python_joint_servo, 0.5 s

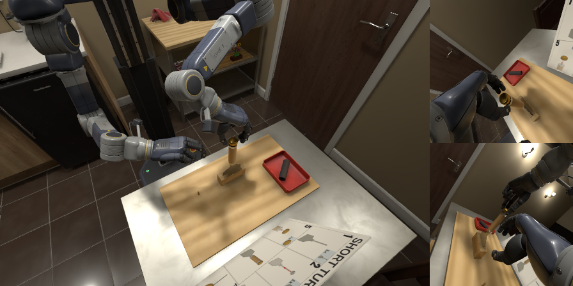R joints 24 15 -34 95 -113 64 121, 485 11 976, 24 52 -82, 35 74 57, 44, tips 15 17 125, 24 76 126, 6 76 126, -10 40 66, -21 39 60. L joints 11 101 -108 77 80 -103 138, 532 127 1039, 1 0 -100, -26 -97 0, 37, tips 15 -21 125, 24 -72 125, 6 -73 125, -10 -40 66, -22 -40 59. Torso joints 643. Base. Camera 858 -103 1521, -56 28 -78, 49 87 -4
right.servo_j([0.420, 0.268, -0.592, 1.665, -1.967, 1.109, 2.118])
right.gripper.move(0.044)
right.move_thumb(0.015, 0.017, 0.125)
right.move_index(0.024, 0.076, 0.126)
right.move_middle(0.006, 0.076, 0.126)
right.move_ring(-0.010, 0.040, 0.066)
right.move_little(-0.021, 0.039, 0.060)
left.servo_j([0.194, 1.759, -1.877, 1.337, 1.390, -1.802, 2.400])
left.gripper.move(0.037)
left.move_thumb(0.015, -0.021, 0.125)
left.move_index(0.024, -0.072, 0.125)
left.move_middle(0.006, -0.073, 0.125)
left.move_ring(-0.010, -0.040, 0.066)
left.move_little(-0.022, -0.040, 0.059)
torso.move(0.643)
base.move(0.000, 0.000, 0.000)

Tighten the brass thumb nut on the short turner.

right.servo_j([0.421, 0.266, -0.591, 1.664, -1.966, 1.108, 2.115])
right.gripper.move(0.045)
right.move_index(0.023, 0.076, 0.125)
right.move_little(-0.021, 0.039, 0.059)
left.servo_j([0.016, 1.759, -2.056, 0.891, 1.827, -1.942, 2.817])
left.move_ring(-0.010, -0.040, 0.065)
left.move_little(-0.021, -0.040, 0.058)
torso.move(0.644)
